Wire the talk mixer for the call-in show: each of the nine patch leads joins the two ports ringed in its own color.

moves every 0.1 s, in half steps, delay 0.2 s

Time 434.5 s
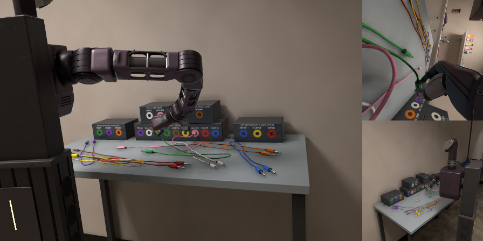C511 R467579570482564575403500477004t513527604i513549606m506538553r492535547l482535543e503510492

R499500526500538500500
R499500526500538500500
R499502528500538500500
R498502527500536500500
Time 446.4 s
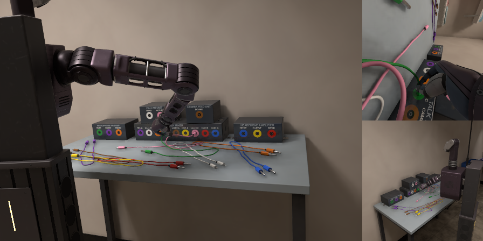C511 R472585590526564573406500534000t515533603i514547604m506537554r491535548l482535543e501520500

hold
R512502523t500514494i502487495
R511502522t499504498i501496498m500500502r500500502l501499503
R508504517t498492501i499507501m500499505r500497504l501497504
R506504511t498488501i499511501m500499505r500499504l500499504
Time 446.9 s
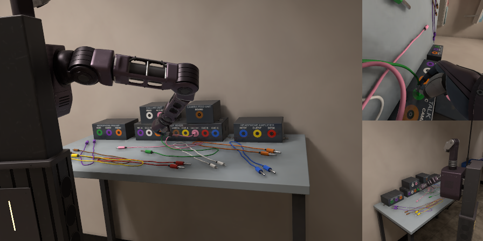C511 R472585590526563573406500534000t515533603i514547604m506538553r492536547l482535543e501520500

R502504506t497487501i498512502l500499502
R496502498t497489501i498511502m500500502r500500502l500500501
R492498489t499497501i499503501m500500502l500500501
R492498489t500501500i500499500r500500502l500500501
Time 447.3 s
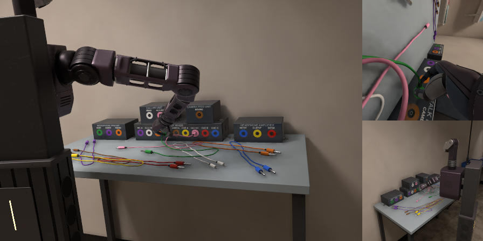C511 R472586591527563573406500535013t513521604i513558605m506537558r492534552l482533547e501522498

Rm500500502r500500502l500500501
Rl500500501
Rm500500502r500500502l500500501
Ri500499500l500500501
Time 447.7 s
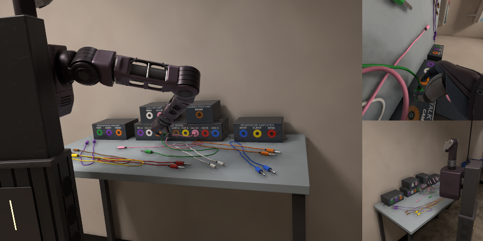C511 R471586589527563573406500535014t512521604i512558605m506537560r492534554l482533548e500522497

R499498498
Rl501500501
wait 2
R495492494t500499500i500501500
R494482485
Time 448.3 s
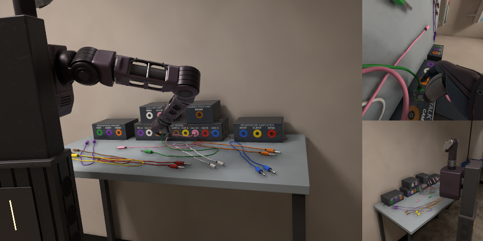C511 R471586589527563573406500535014t512521604i512558605m506537562r492534556l482533550e501522497

R500474473500506500500
R512470466500512500500
R533476468500522500500
R552486473500530500500
